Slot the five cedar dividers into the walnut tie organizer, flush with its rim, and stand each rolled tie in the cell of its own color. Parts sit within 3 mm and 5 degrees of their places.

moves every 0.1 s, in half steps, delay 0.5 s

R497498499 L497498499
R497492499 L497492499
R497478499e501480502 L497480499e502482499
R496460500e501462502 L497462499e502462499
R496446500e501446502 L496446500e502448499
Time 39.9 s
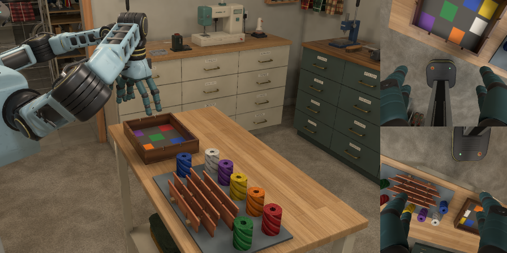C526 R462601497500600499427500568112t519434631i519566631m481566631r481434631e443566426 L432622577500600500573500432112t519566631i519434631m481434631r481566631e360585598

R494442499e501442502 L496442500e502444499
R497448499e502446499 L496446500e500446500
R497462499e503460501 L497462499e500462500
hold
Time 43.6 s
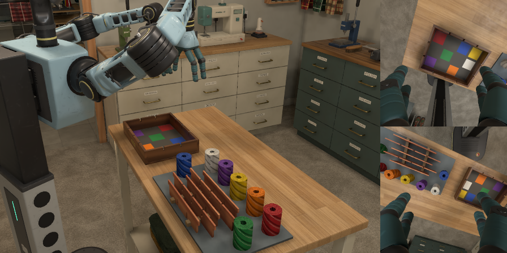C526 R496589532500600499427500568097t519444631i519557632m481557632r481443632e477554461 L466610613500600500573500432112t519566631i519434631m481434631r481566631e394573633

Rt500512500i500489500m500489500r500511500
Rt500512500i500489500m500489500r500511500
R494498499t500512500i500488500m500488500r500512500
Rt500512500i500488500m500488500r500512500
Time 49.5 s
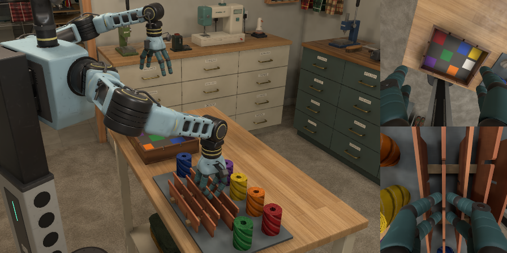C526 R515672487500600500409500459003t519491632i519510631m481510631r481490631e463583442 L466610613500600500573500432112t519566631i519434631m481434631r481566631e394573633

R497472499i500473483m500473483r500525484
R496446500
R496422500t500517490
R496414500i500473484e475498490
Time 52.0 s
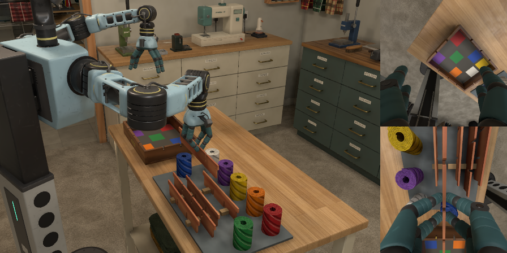C526 R503646522500600499409500459000t519494630i519508631m481508631r481493630e480584453 L453615632495599484594500466112t519566631i519434631m481434631r481566631e379576645

R441498655e544514668 L452514563483456499500
R440498653e526510670 L452514563483456499500
R441500655 L449514562483456496500
R444502651 L451516561483456496500
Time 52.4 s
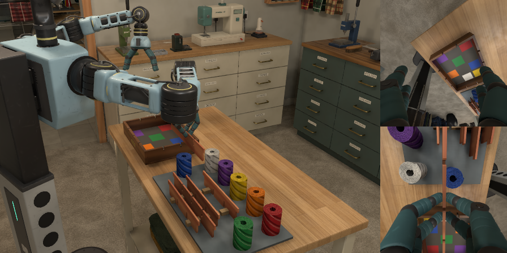C526 R494646548500600499409500459000t519494630i519508631m481508631r481493630e497589476 L446617642498597474600499491112t519566631i519434631m481434631r481566631e370579649

R447516642 L452516563482456495500
R453534624 L453516560484456493500
R468552584502498499500 L455514559488464496500
R484558546t500516491i500473483 L459512552492476495500
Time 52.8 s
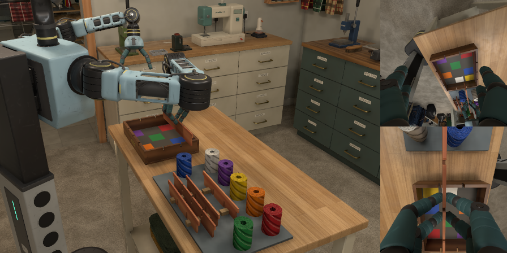C526 R485646574500600499409499459000t519494630i519508631m481508631r481493630e503591504 L438620653507593465599500517112t519566631i519434631m481434631r481566631e360582652

R495544515 L472508534496488498500
hold
hold
hold
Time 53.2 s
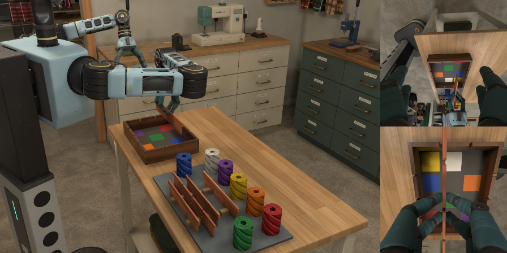C526 R477650597500600499409499459000t519494630i519508631m481508631r481493630e499594526 L431623663519589459591499542112t519566631i519434631m481434631r481566631e350586653

hold
hold
hold
L500498496
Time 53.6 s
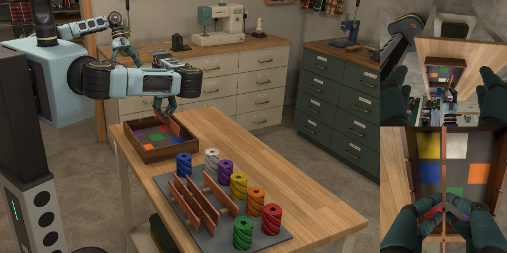C526 R475656601500600499409500459000t519493630i519508631m481508631r481493630e498596528 L426624669524588458587499549112t519566631i519434631m481434631r481566631e348586653

R502498496 L499496494
L499496494
hold
L500498496
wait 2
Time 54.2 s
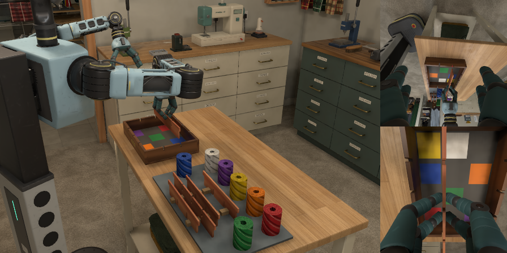C526 R475656601500600499409500459000t519493630i519508631m481508631r481493630e498596528 L426624669524588458587499549112t519566631i519434631m481434631r481566631e348586653

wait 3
R503512493502502503500
R506526491503502505500
R508538490
R505542492
R501544494501500502500
R499544498
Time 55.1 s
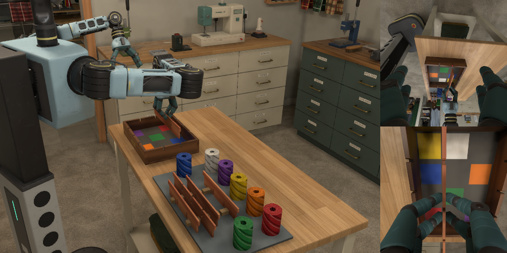C526 R476656601500600499409500459000t519493630i519508631m481508631r481493630e498596528 L426624669524588458587499549112t519566631i519434631m481434631r481566631e348586653

R499542498
R499540498
R501534497
R499528498
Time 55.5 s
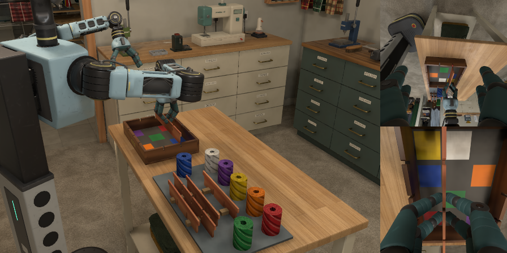C526 R477663600498600500409498459000t519493630i519508631m481508631r481493630e498599526 L427624669524588458587499549112t519566631i519434631m481434631r481566631e348586653

R499518498
hold
Rt500516492m500473482r500525484
hold
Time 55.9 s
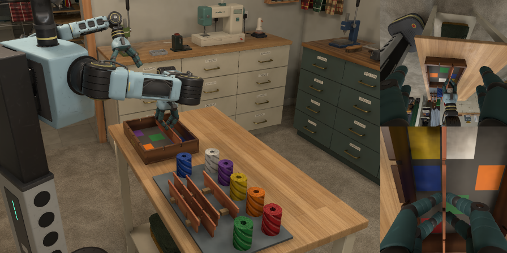C526 R477670600497600501409498459000t519493630i519508630m481508631r481493630e497602526 L426624669524588458587499549112t519566631i519434631m481434631r481566631e348586653

hold
Rt500508497i500486493m500485493r500514493
Rt500500499i500501500m500500501r500501500
Rt500498500i500502500m500502500r500498500
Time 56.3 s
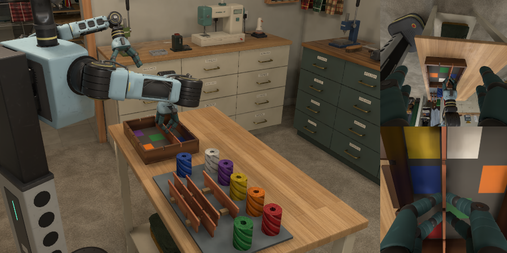C526 R477673600498600501409498459000t519493630i519508630m481508631r481493630e497603527 L426624669524588458587499549112t519566631i519434631m481434631r481566631e348586653

Rt500496500i500504500m500504500r500496500
Rm500503499
hold
Rt500498500r500498500
Rt500498500i500501500m500501500r500498500
Rm500501500r500498500
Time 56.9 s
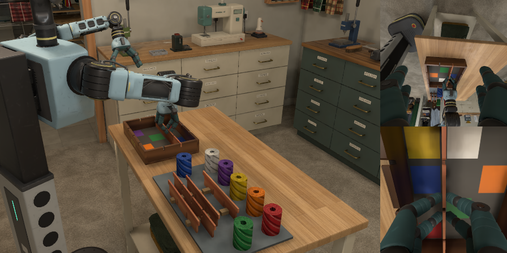C526 R477673600498600501409498459003t519491630i519510631m481510631r481491631e497603527 L426624669524588458587499549112t519566631i519434631m481434631r481566631e348586653

hold
Rt500499500i500501500
hold
hold
R500476496
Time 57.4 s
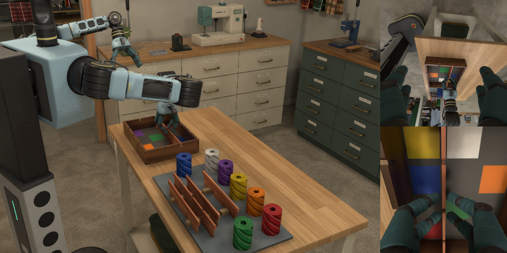C526 R477673600498600501409498459011t519486631i519513631m481513631r481487631e497603527 L426624669524588458587499549112t519566631i519434631m481434631r481566631e348586653

R500450496
R504416488
R515396474
R536412437e526452436
R555440399e527462400
R566472369497500499500
R569488355
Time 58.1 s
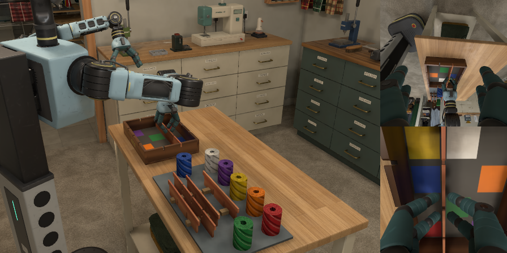C526 R477666599498600501409498459011t519486631i519514631m481513631r481486631e498601526 L426624669524588458587499549112t519566631i519434631m481434631r481566631e348586653

R565498348
R560500347
R553500344
R548500343499500498500
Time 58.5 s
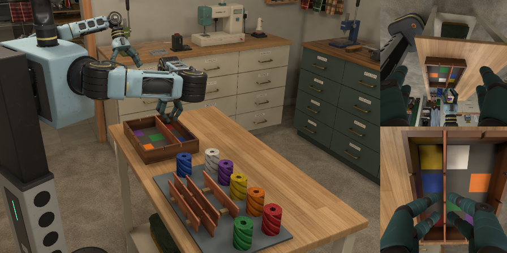C526 R483655589498600501409499459011t519486631i519514631m481513631r481486631e502594511 L426624669524588458587499549112t519566631i519434631m481434631r481566631e348586653

R541500340
R534500339
R528500338497500499500
R521500338
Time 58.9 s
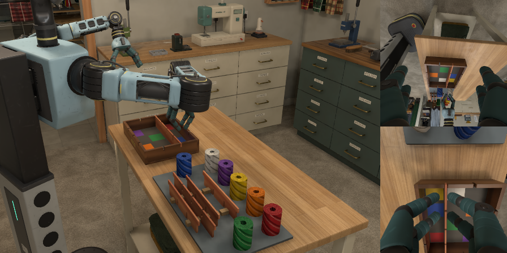C526 R493654565498600501409499459011t519486631i519514631m481513631r481486631e500592485 L427624669524588458587499549112t519566631i519434631m481434631r481566631e348586653

R514500338496500498500e384470394
R508500337e372470406
R501500336e365472420
R495500338e362470435
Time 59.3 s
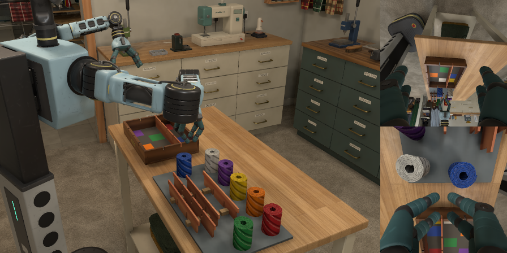C526 R500654539499600502409500459011t519486631i519514631m481513631r481486631e487587460 L427624669524588458587499549112t519566631i519434631m481434631r481566631e348586653

R489506344e371472453
R487512355e387476470
R486526388e421484483
R489534426
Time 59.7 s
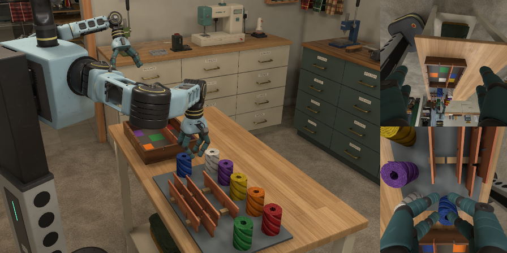C526 R503654512500600501409500459011t519486631i519514631m481513631r481486631e466582443 L427624669524588458587499549112t519566631i519434631m481434631r481566631e348587653

R494528464
R497516483
hold
hold
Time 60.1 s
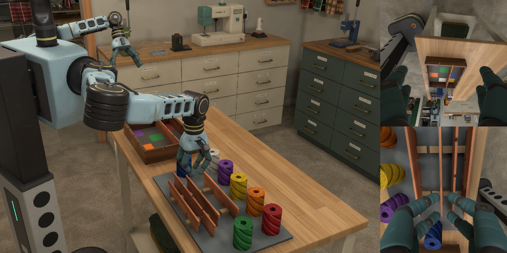C526 R501655487500600501409500460011t519486631i519514631m481513631r481486631e446578437 L427624669524588458587499549112t519566631i519434631m481434631r481566631e348586653

hold
hold
hold
hold
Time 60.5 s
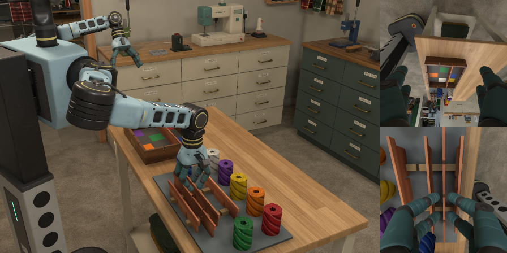C526 R500660480500600500409500459011t519486631i519514631m481513631r481486631e444577437 L427624669524588458587499549112t519566631i519434631m481434631r481566631e348586653

hold
R498500501
hold
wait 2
R498518501
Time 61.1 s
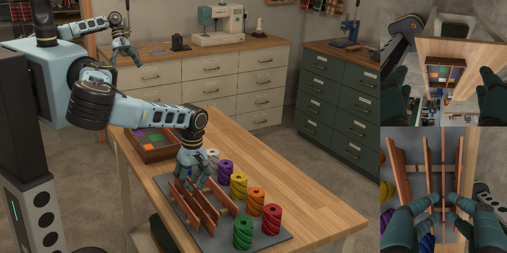C526 R500660480500600500409500460011t519486631i519514631m481513631r481486631e444577437 L427624669524588458587499549112t519566631i519434631m481434631r481566631e348586653

R497536502499500498500
R496550500
R497550499
R499544498e521512503
R497534499e515512502
R497520499
hold
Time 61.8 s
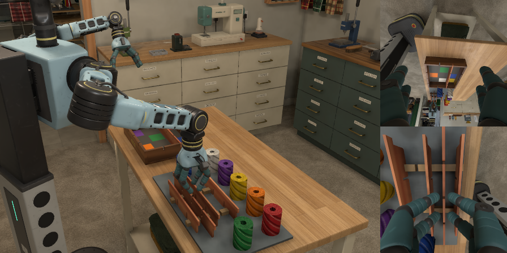C526 R500663481500600500409500459011t519486631i519514631m481513631r481486631e447577437 L427624669524588458587499549112t519566631i519434631m481434631r481566631e348586653

R499502498
hold
hold
hold
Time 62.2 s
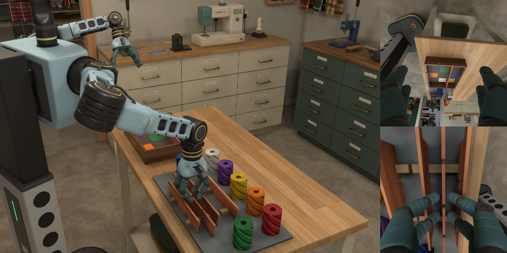C526 R500671481500600499409500459011t519486631i519514631m481513631r481486631e450579437 L427624669524588458587499549112t519566631i519434631m481434631r481566631e348586653

Rt500504500i500496500m500496500r500504500
hold
Rt500504500r500504500
Rt500504500i500496500m500496500r500504500
Rt500504500i500496500m500496500r500504500
Rt500499500i500498500m500501500r500499500
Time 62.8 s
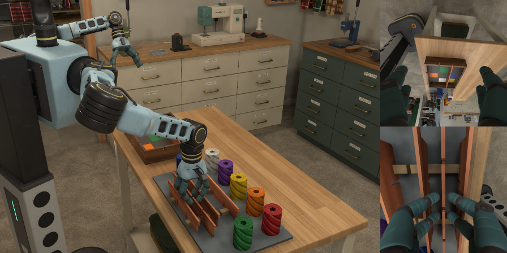C526 R500672481500600499409500460010t519487631i519513631m481513631r481487631e450579437 L427624669524588458587499549112t519566631i519434631m481434631r481566631e348586653

Rt500506497i500491495m500490495r500510495
Rt500513493i500481489m500480489r500520489
Rt500518490i500474484m500473484r500527483
Rm500475485r500526484
R497490499
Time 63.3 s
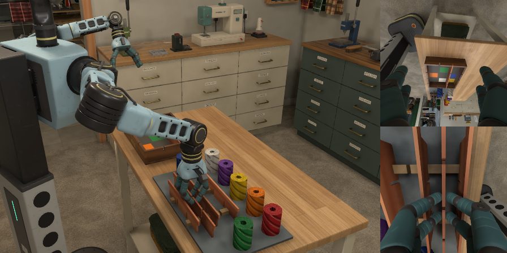C526 R500671481500600499409500460002t519491631i519510631m481509631r481491631e450579437 L427624669524588458587499549112t519566631i519434631m481434631r481566631e348586653

R497472499t500516492r500525485
R497448499
R497422499
R498414501e466492495
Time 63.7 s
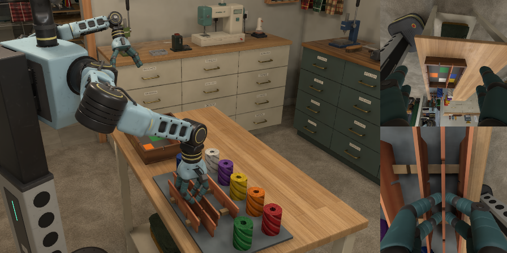C526 R500672481500600499409500460000t519493630i519508630m481507630r481492630e450579437 L427624669524588458587499549112t519566631i519434631m481434631r481566631e348586653

R497420499
R497442499
R499468498
hold
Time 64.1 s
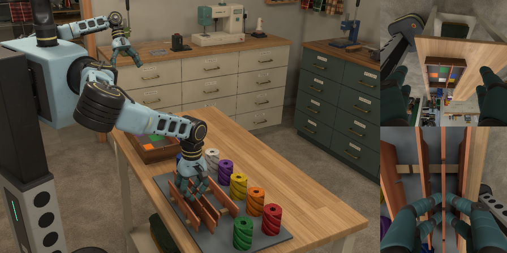C526 R500666481500600499409500460000t519493630i519508630m481507630r481492630e446577437 L427624669524588458587499549112t519566631i519434631m481434631r481566631e348586653

R500496500
hold
hold
R499478510
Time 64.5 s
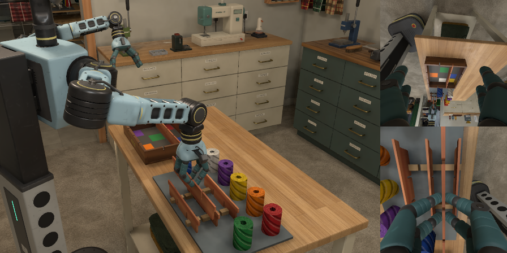C526 R500654481501600499409500460000t519493630i519508630m481507630r481492630e442576436 L427624669524588458587499549112t519566631i519434631m481434631r481566631e348586653

R503460527
R507454567
R510462607e589518517
R510478640
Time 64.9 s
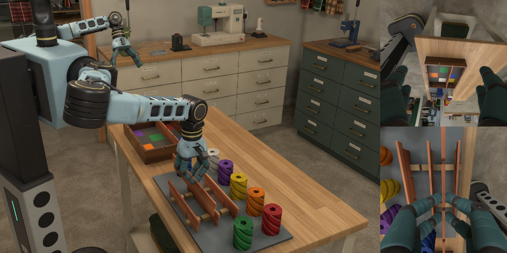C526 R500653481500600499409500460000t519493630i519508630m481507630r481492630e442576436 L427624669524588458587499549112t519566631i519434631m481434631r481566631e348586653

R507490658
R497496665
R487498667503500501500
R474498665
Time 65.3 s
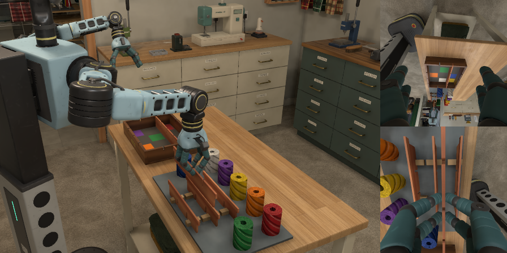C526 R501647490500600499409500460000t519493630i519508630m481507630r481492630e448577437 L426624669524588458587499549112t519566631i519434631m481434631r481566631e348586653

R464500664
R453500662
R444500658
R431498654e582536649
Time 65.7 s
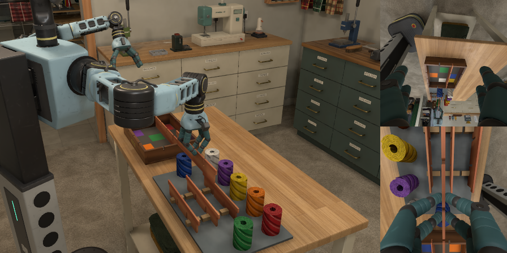C526 R502646516500600499409500459000t519493630i519508630m481507630r481492630e473581447 L427624669524588458587499549112t519566631i519434631m481434631r481566631e348586653

R421498649503500501500e565530655
R411498644e547526664
R405500638e530520668
R396500631
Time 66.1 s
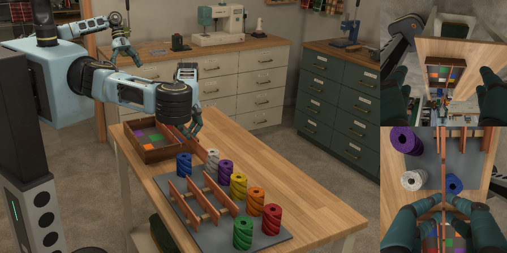C526 R496646543500600499409500459000t519493630i519508630m481507630r481492630e493588468 L427624669524588458587499549112t519566631i519434631m481434631r481566631e348586653

R390504626
R389516612
R395532596
R424550564
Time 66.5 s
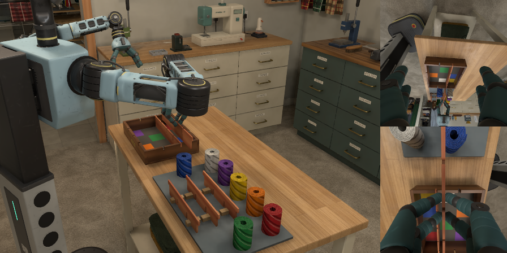C526 R483646568500600499409500459000t519493630i519508630m481507630r481492630e502593495 L427624669524588458587499549112t519566631i519434631m481434631r481566631e348586653

R457556534
R485544510
hold
hold
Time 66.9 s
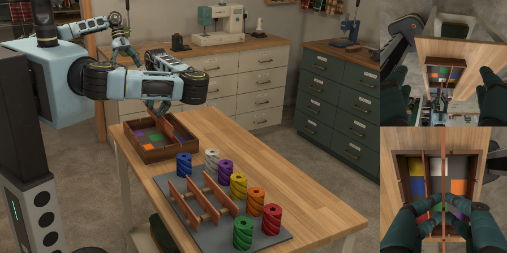C526 R465648588500600499409500460000t519493630i519508630m481507630r481492630e500596521 L426624669524588458587499549112t519566631i519434631m481434631r481566631e348587653

R501502497
hold
hold
hold
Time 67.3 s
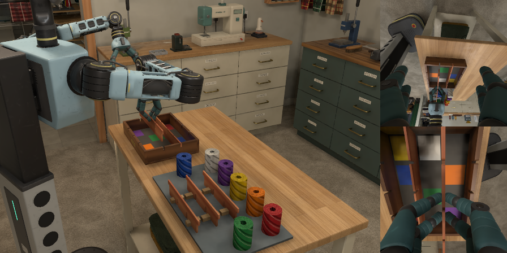C526 R460656593500600499409500460000t519493630i519508630m481507630r481492630e498600527 L426624669524588458587499549112t519566631i519434631m481434631r481566631e348587653

hold
hold
hold
R502512496
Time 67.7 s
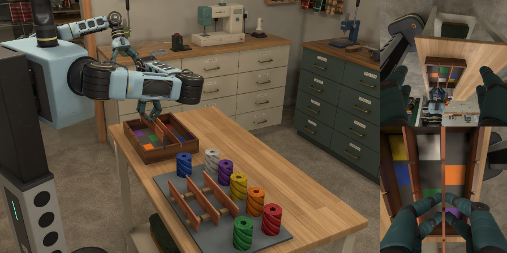C526 R460656593500600500409500459000t519493630i519508630m481507630r481492630e498600526 L426624669524588458587499549112t519566631i519434631m481434631r481566631e348587653

R504526495
R504538495
R502544496
R501544497
R499544498
R499540498
R500540496
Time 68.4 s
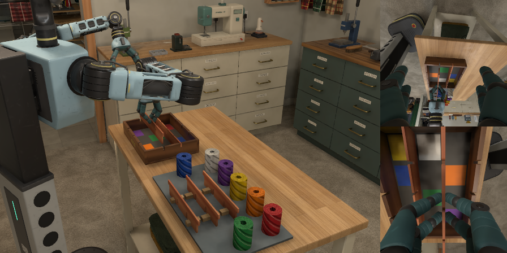C526 R460659592500600500409500460000t519493630i519508630m481507630r481492630e497602526 L426624669524588458587499549112t519566631i519434631m481434631r481566631e348587653

R501536494
R502532492
R502532492
R503530493
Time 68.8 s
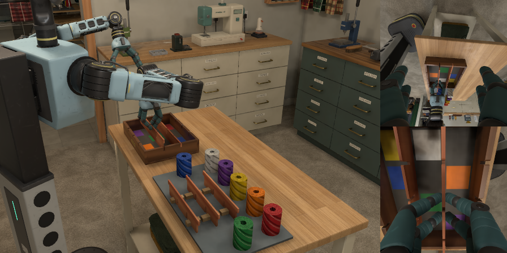C526 R460666593500600500409500459000t519493630i519507630m481508630r481492630e497605526 L426624669524588458587499549112t519566631i519434631m481434631r481566631e348587653

hold
hold
hold
hold
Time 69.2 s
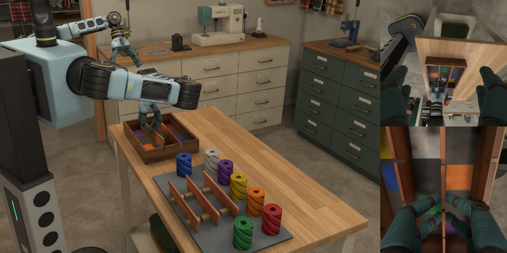C526 R460669593501600500409501459000t519493630i519507629m481507630r481493630e496606526 L426624669524588458587499549112t519566631i519434631m481434631r481566631e348586653

R501512494
R501500497
R502490496502500503500
R501480494508500505500
R500470493513500506500
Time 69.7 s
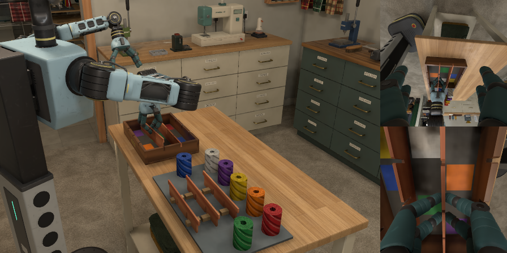C526 R460669593500600501409501459000t519493630i519507629m481507629r481493630e496606526 L426624669524588458587499549112t519566631i519434631m481434631r481566631e348587653

R499464491515500505500
R500468493513500506500
R501476494510500505500
R501484497
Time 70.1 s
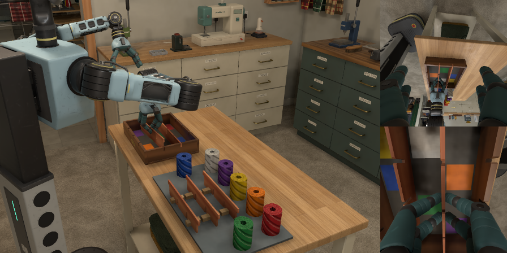C526 R460668593499600501409499459000t519493630i519508629m481507630r481493630e497606525 L427624669524588458587500549112t519566631i519434631m481434631r481566631e348587653

R501492497
hold
hold
hold
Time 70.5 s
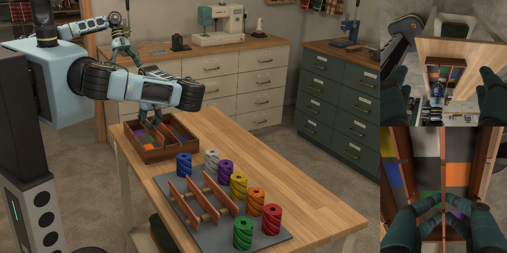C526 R460663592496599509409500459000t519493630i519508629m481507630r481493630e499604520 L426624669524588458587499549112t519566631i519434631m481434631r481566631e348587653

R499504498503500501500
R499508498
R499514498
R501520497
R501526497
R499532498
